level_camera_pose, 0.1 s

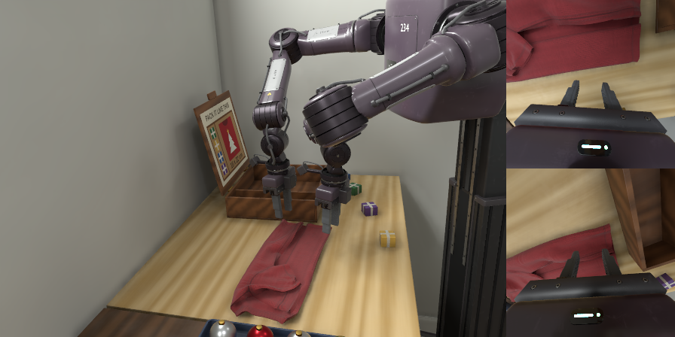R 51 524 1096, 6 100 -2, 58 -2 82, 42. L 170 523 984, -6 100 1, 58 2 82, 42. Base. Camera 604, -3 33 94, 100 8 0
R513631524506600498558498582042 L542631496494600501558502582042 B500500500

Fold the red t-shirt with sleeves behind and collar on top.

R511632527508600498548498588042 L541632506493600502548501588042
